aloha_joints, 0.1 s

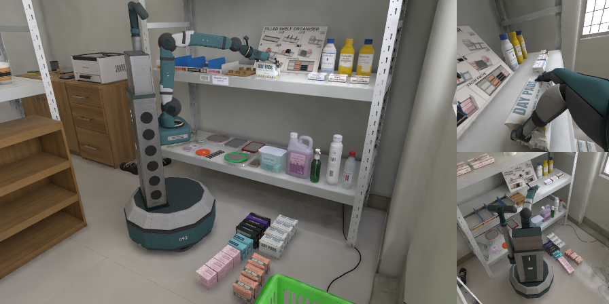R joints 13 -4 103 21 64, 624 -90 1012, 67 40 -62, 52 -85 1, 96, tips 15 -16 120, 21 113 119, 5 116 120. Torso joints 322. Base. Camera -311 -1660 1253, 36 84 -40, 92 -40 -1
[0.223, -0.075, 1.800, 0.362, 1.119, 1.00, 0.015, -0.016, 0.120, 0.021, 0.113, 0.119, 0.005, 0.116, 0.120, 0.322, 0.000, 0.000, 0.000]

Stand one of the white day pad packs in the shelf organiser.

[0.224, -0.082, 1.822, 0.326, 1.162, 1.00, 0.014, -0.020, 0.119, 0.021, 0.116, 0.118, 0.004, 0.117, 0.119, 0.322, 0.000, 0.000, 0.000]
